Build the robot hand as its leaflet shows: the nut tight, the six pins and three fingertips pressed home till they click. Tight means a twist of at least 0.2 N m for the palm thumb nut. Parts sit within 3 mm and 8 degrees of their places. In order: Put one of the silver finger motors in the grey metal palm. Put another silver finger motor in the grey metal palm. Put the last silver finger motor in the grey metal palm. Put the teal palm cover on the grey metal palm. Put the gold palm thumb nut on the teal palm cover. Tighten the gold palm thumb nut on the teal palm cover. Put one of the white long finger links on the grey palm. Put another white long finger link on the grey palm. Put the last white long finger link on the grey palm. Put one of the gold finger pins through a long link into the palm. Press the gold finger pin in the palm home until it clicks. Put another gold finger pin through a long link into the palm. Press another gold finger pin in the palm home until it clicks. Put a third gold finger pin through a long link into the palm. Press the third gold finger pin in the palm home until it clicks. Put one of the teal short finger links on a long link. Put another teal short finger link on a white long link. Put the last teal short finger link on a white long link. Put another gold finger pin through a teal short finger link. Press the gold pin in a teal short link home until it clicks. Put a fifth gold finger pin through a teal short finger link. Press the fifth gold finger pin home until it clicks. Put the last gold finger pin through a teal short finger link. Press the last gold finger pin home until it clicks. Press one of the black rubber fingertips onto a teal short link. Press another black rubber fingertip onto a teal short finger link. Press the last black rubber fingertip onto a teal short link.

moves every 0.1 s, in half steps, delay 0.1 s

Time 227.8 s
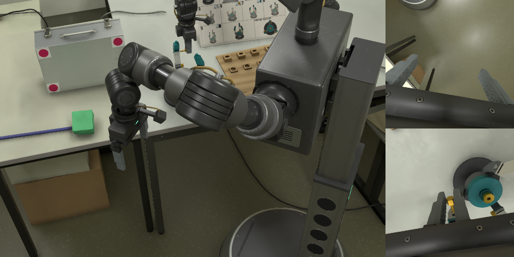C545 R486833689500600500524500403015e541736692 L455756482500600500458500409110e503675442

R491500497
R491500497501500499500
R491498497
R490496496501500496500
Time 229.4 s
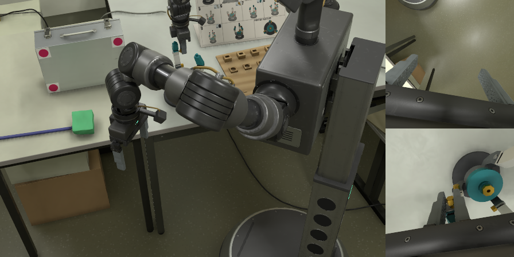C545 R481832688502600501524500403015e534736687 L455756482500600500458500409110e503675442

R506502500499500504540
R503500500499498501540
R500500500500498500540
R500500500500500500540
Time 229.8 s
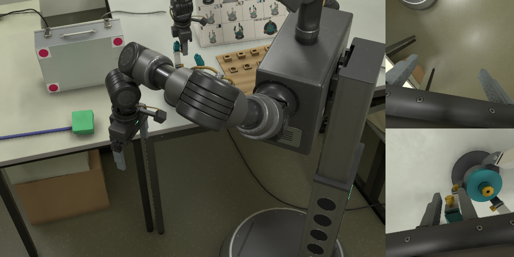C545 R482833688500600500525500403037e537737689 L455756482500600500458500409110e503675442

R500500500500500500528
hold
hold
R497498500500478500500
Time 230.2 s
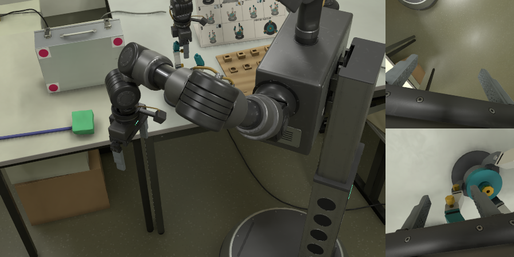C545 R482833688500600500525500403073e537737689 L455756482500600500458500409110e503675442

R487496499500436500500
R479496496500404500500
R476496493500390500500e478494482
R479496493500390500500e484502488
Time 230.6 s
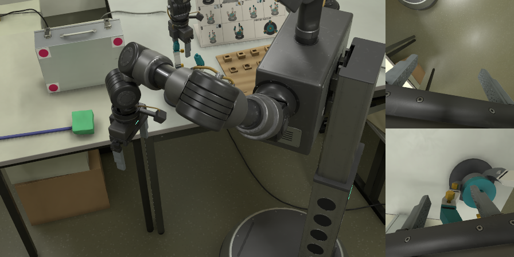C545 R479832688500600500567500425073e535735687 L455756482500600500458500409110e503675442

R484496493500390500500e486498486
R491498494500388500500e490498490
R496496493500390500500e496498496
R499498496500412500500
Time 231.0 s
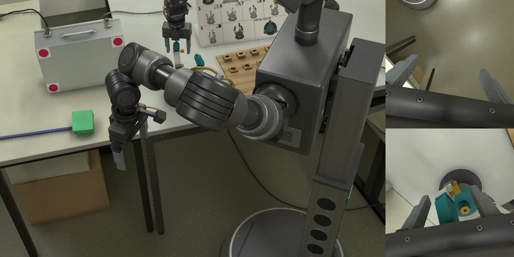C545 R476831686500600500600500495073e532735684 L454756482500600500458500409110e503675442

R500504497500454500500
R500504500500488500460
R501506501500500500460
R501504501500500500460
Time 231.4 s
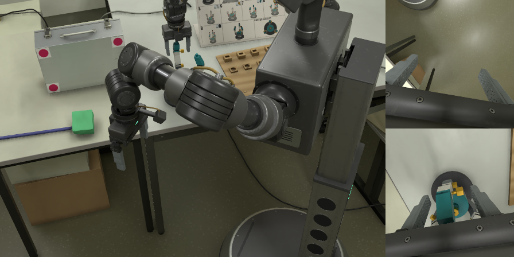C545 R476832686500600500597500524073e531735683 L455756482500600500458500409110e503675442

hold
R500500500500500500460
R500500500500502500460
R503500500500502500464
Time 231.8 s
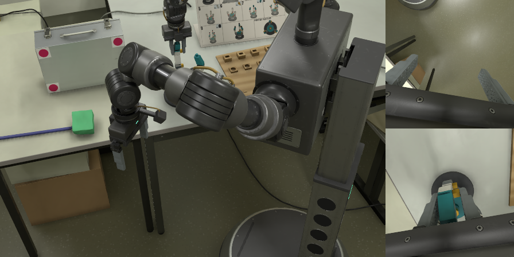C545 R476832686500600500597500525036e531735684 L455756482500600500458500409110e503675442

hold
hold
hold
hold
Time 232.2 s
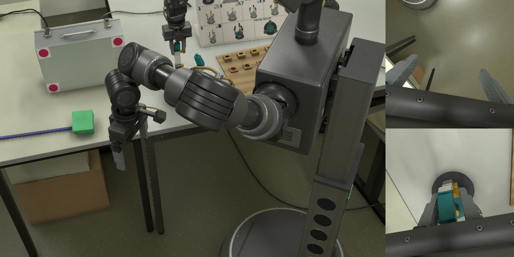C545 R476832686499600500597501524035e531735684 L455756482500600500458500409110e503675442

R500500500500500500515
hold
hold
hold
hold
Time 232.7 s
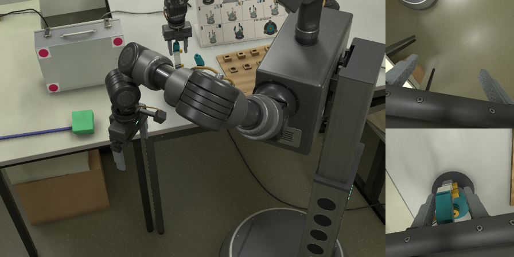C545 R476832686499600500597501524050e532735684 L455756482500600500458500409110e503675442

hold
R501488499
R503476500
R501454501
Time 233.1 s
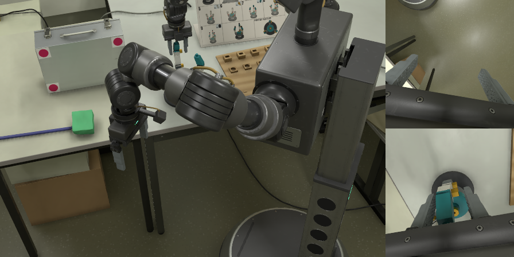C545 R476831686499600500597501524050e532735684 L454756482500600500458500409110e503675442

R500438500
R503422500
R511418500
R531434499
